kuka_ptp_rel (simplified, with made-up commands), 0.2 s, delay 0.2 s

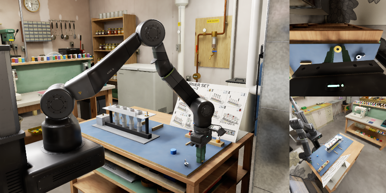R joints 34 63 76 0 42 50, 490 -368 26, 0 0 -100, -100 -10 0, 23. Torso joints 479. Base. Camera -365 -853 524, 71 67 -22, 68 -73 -2

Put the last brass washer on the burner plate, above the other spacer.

PTP_REL {A1 -2.30, A2 -4.83, A3 3.16, A4 -0.01, A5 1.67, A6 2.31}
GRIP(16.9)
